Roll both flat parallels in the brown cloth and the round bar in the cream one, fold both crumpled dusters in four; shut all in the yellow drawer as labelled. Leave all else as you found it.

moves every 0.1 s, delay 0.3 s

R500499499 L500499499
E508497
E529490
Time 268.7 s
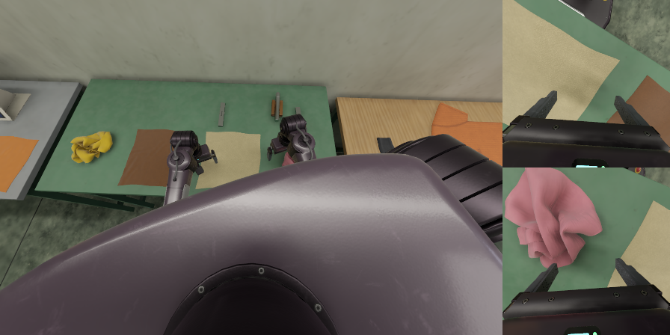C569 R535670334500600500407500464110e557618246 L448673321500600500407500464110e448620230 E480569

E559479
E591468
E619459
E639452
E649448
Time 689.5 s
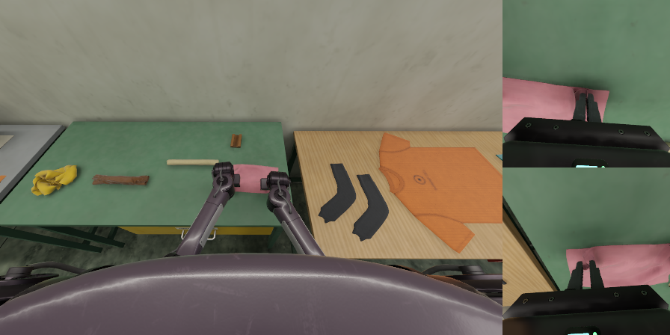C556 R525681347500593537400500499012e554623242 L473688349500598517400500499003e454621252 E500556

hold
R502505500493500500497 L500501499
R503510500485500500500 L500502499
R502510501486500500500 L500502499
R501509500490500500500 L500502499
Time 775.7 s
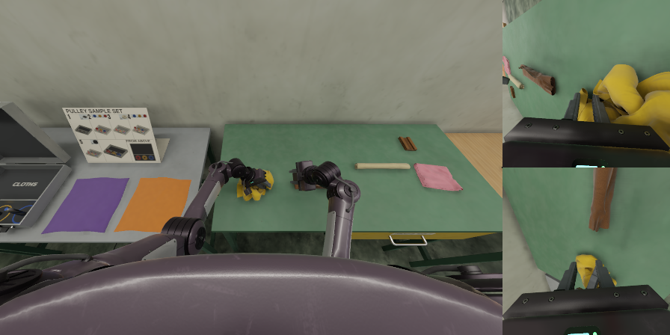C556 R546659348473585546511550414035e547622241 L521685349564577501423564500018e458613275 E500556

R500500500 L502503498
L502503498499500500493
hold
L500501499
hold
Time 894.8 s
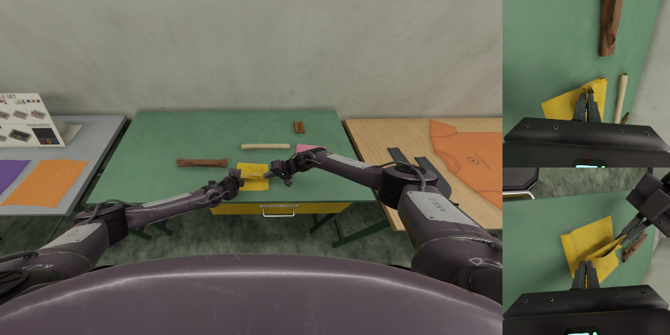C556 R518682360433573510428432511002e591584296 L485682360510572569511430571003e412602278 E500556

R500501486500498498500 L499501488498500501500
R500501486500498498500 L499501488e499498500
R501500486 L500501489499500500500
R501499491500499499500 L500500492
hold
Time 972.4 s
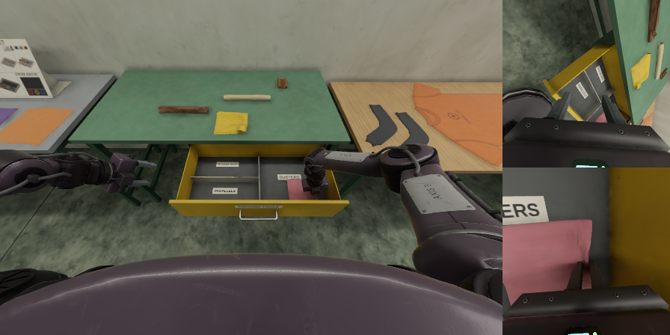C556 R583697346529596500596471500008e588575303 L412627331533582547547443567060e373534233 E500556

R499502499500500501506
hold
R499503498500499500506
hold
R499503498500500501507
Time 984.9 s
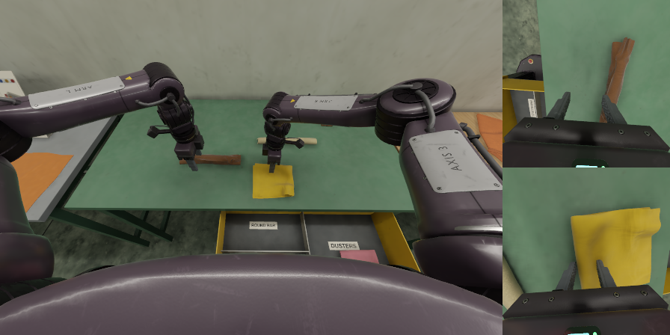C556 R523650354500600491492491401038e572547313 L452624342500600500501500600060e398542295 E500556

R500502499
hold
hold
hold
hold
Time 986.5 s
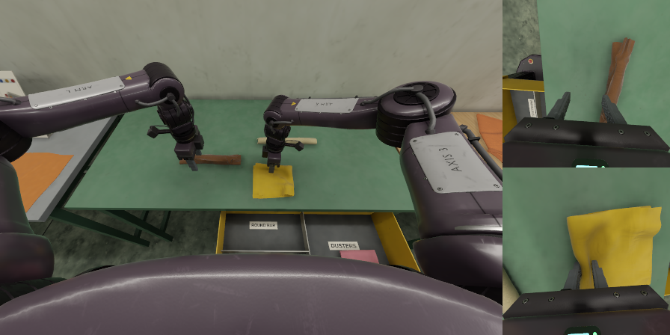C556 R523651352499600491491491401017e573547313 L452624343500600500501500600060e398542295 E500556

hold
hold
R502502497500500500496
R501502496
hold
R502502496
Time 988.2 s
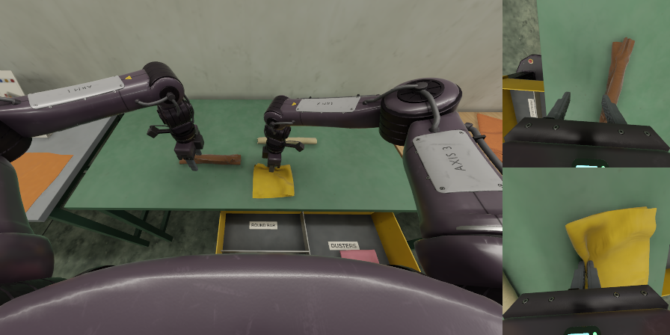C556 R523651351499600492492492401005e573546313 L452624342500600500501500600060e398542295 E500556

R501500498500500500495
hold
hold
hold
hold
hold
R500500499
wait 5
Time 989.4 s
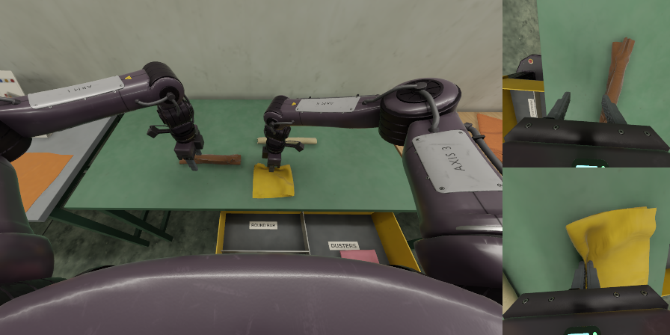C556 R523651351499600492492492401003e573546313 L452624343500600500501500600060e398542295 E500556

R501496498
R501493497501500500500
R501492497
R501492497501500500500
R501491498
R500491498501500500500
R500491498
R501492497501500500500
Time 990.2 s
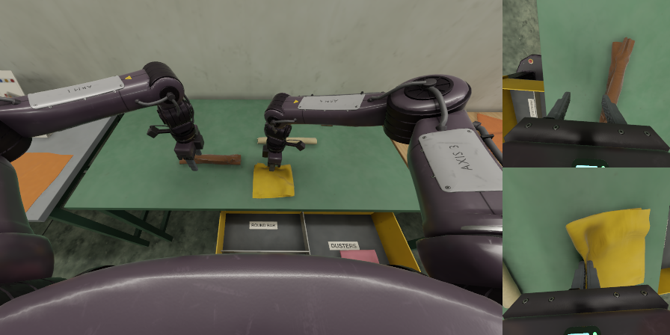C556 R523647350499600493492493401003e575544312 L452624342500600500501500600060e398542295 E500556

R501492497
R501492497
hold
hold
R501499499
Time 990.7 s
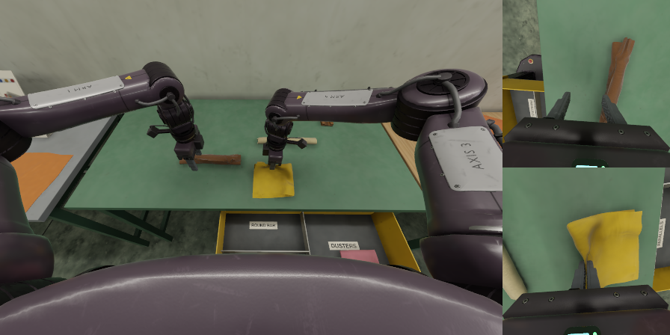C556 R523642350499600494492494400003e577542312 L452624343500600500501500600060e398542295 E500556

hold
R500498499501501500500
R500494497
R501490495502500500500
R502488494
R502488494502500500500
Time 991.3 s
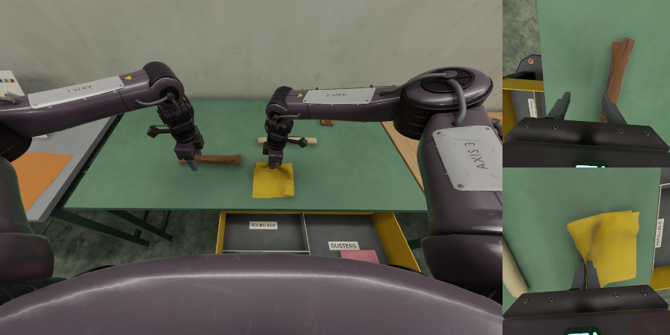C556 R523641349499600495491495401003e578541311 L452624342500600500501500600060e398542295 E500556

R501488494502500500500
R501488493
R501488492501500499500
R501488491
R501488491501500500500
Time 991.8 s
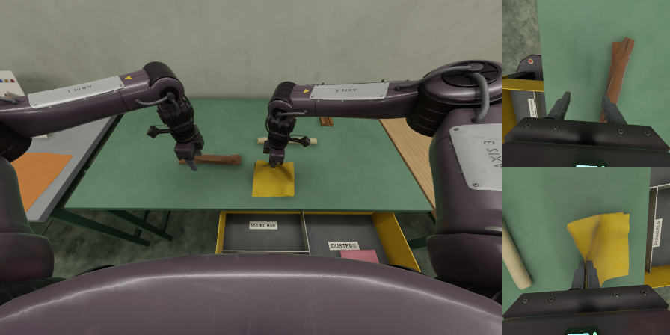C556 R523635347499600498492498400003e582537310 L452624343500600500501500600060e398542295 E500556

R502487490
R502486489e503490497
R501486489e502485496
R501486488e501482495
R501484487e502486495
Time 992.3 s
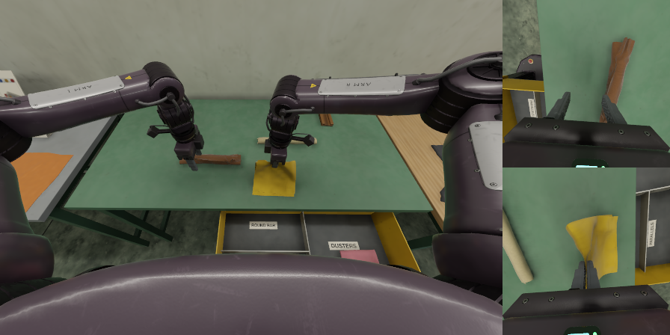C556 R524628342500600500492500400003e585533308 L452624343500600500501500600060e398542295 E500556

R501483486e505490495
R501484485e506491495
R502485485e503489495
R502486484e502484493
R501488483e502487494
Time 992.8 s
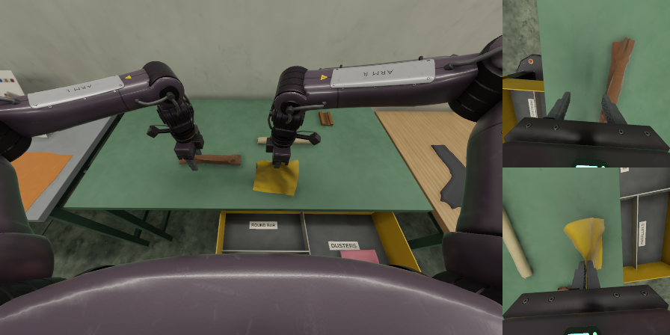C556 R524619335500600500492500400003e588525305 L452624343500600500501500600060e398542295 E500556

R501489483e504493495
R502492482
R502495482
R502497482
R502499482
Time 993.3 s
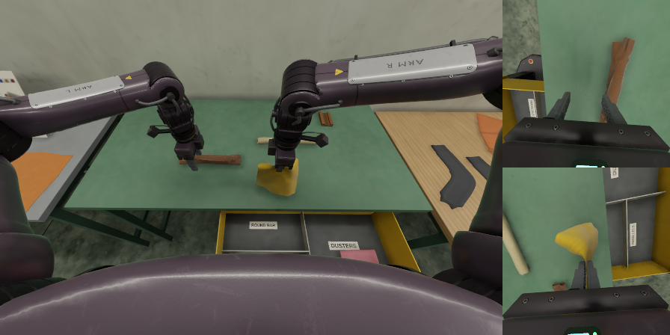C556 R525613327500600500492500400003e591520301 L452624343500600500501500600060e398542296 E500556

R502500481
R502500480
R503500480
R503500480
R504500479e504498496
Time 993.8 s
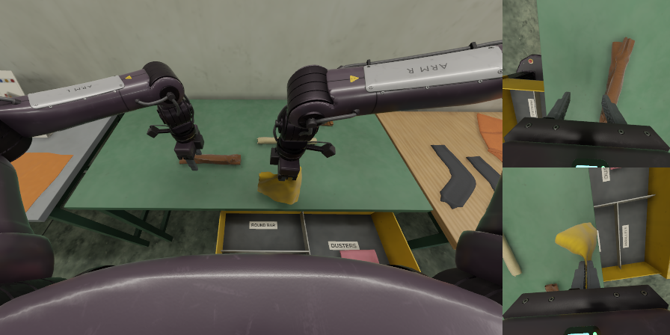C556 R526613317500600500492500400003e594520300 L452624343500600500501500600060e398542296 E500556

R504500478
R504500477
R504500477
R504500476
R504501476
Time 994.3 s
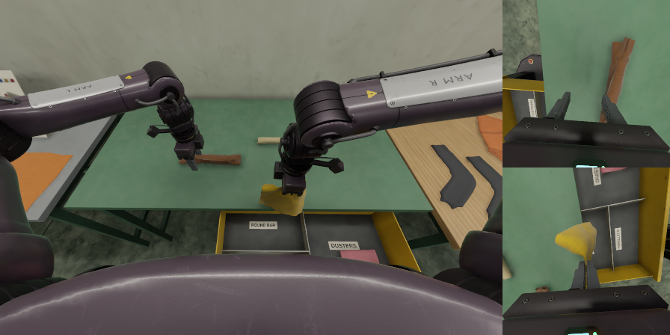C556 R528613305500600500492500400003e597519297 L452624343500600500501500600060e398542296 E500556

R504501476
R504501477
R503501485
hold
hold
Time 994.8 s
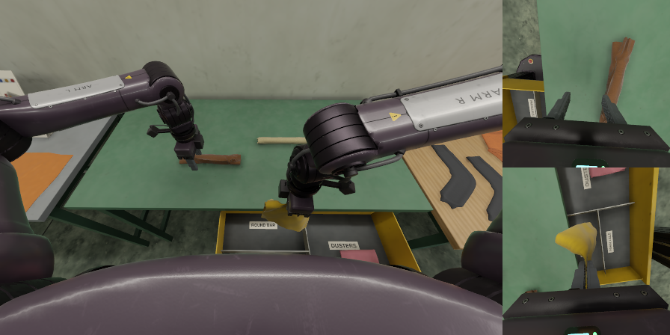C556 R530614294500600500492500400003e599520296 L452624343500600500501500600060e398542296 E500556

hold
hold
hold
R499500498
hold
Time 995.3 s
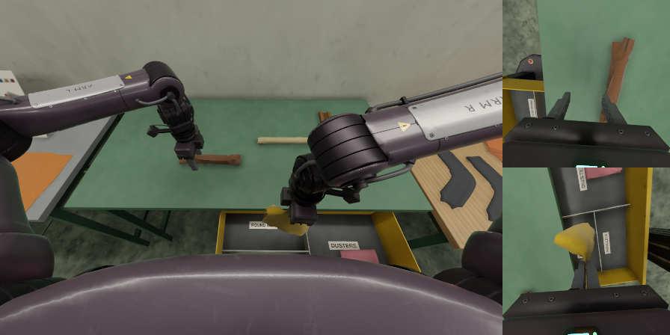C556 R530614292500600500492500400003e599520296 L452624343500600500501500600060e398542296 E500556

hold
hold
hold
hold
hold
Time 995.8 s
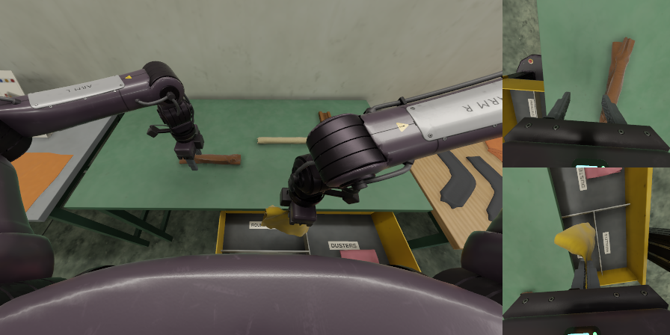C556 R530614292500600500492500400003e599520297 L452624343500600500501500600060e398542296 E500556

hold
hold
hold
hold
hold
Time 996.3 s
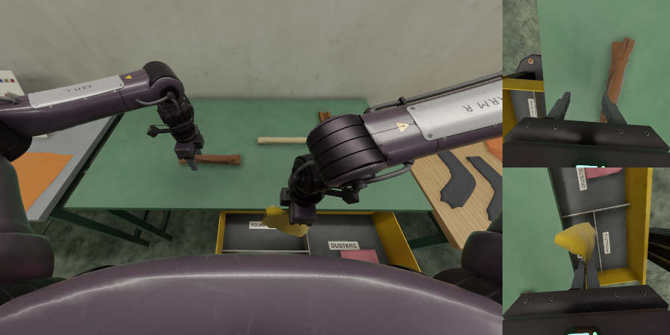C556 R530614292500600500492500400003e599520297 L452624343500600500501500600060e398542296 E500556

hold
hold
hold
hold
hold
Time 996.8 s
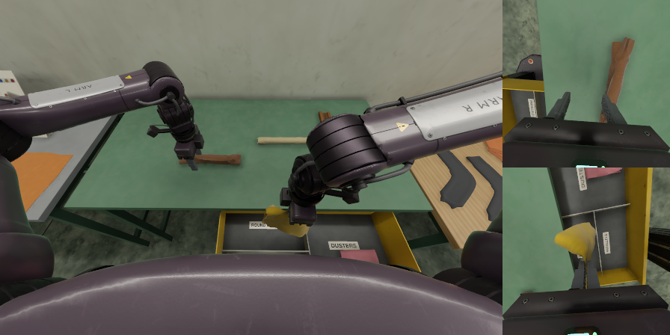C556 R530614292500600500492500400003e599520297 L452624343500600500501500600060e398542296 E500556

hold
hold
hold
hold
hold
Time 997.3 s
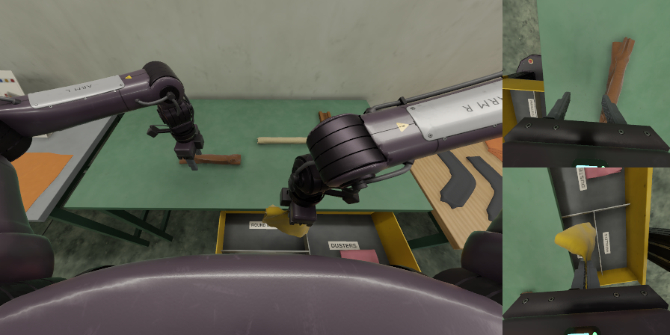C556 R530614292500600500492500400003e599520297 L452624343500600500501500600060e398542296 E500556

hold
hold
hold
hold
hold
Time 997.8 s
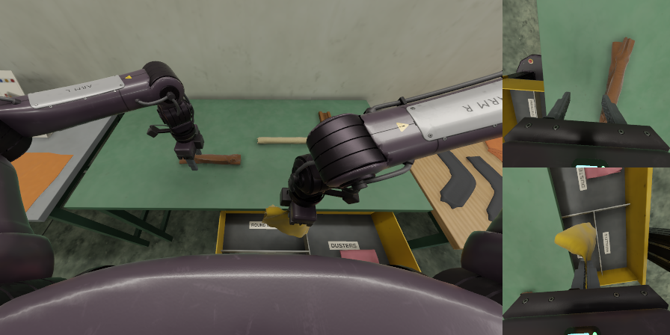C556 R530614292500600500492500400003e599520297 L452624343500600500501500600060e398542296 E500556

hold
R500512498e496504505
R500525497e493510510
R501529497
R501527498
R501526498
R501525498
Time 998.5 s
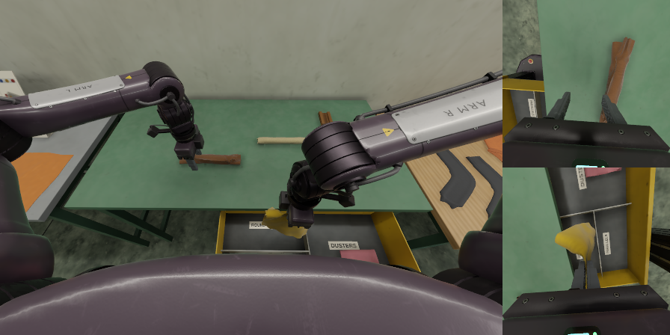C556 R530623291500600500491500400003e596524300 L452624343500600500501500600060e398542296 E500556

R502524497
R502522498
R501521499
R501520499e497512504
R502519498e496509504
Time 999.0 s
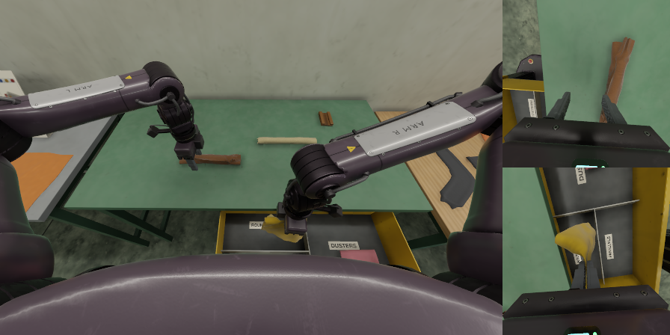C556 R531636290500600500492500400003e594534304 L452624343500600500501500600060e398542296 E500556

R502517498e497510503
R501517499501501500500
R502517500501503500500
R503516500500506501500
R503515500500508501500
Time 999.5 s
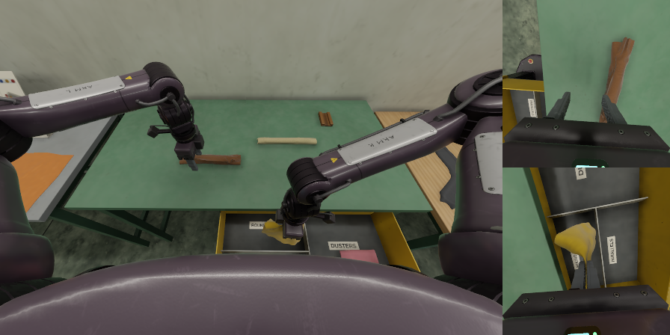C556 R531648290500600500491500400003e592541307 L452624343500600500501500600060e398542296 E500556

R503514501500509500500
R503512501500511500500
R503509501500511500500
R504506500500511500500
R504503500500511500500
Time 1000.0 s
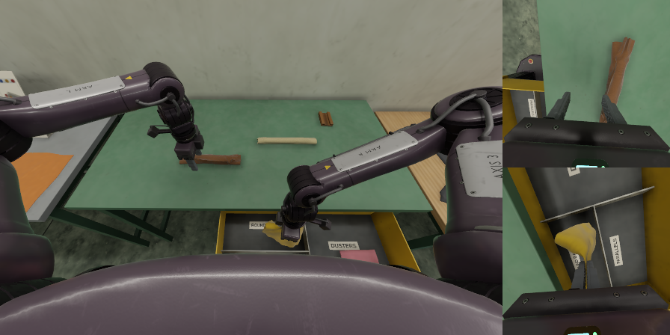C556 R532656291500600500478500403003e593547306 L452624343500600500501500600060e398542296 E500556

R504502500500511500500
R504501501500511500500
R504501501500511500500e503499498
R504501501501512500500
R504500501501512500500
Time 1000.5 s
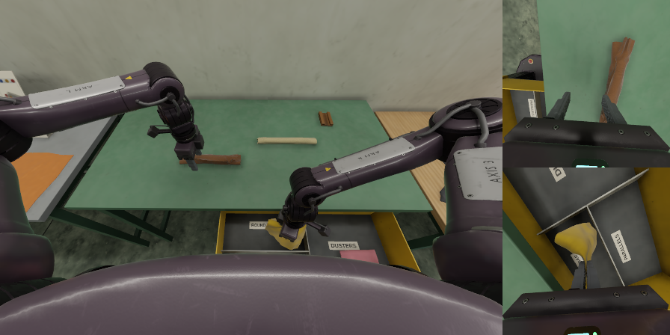C556 R535659292500600500456500410003e596550305 L452624343500600500501500600060e398542296 E500556

R504500500500512500500
R504501500500513500500
R504501500500513500500
R505500500500513500500
R505500500500514500500
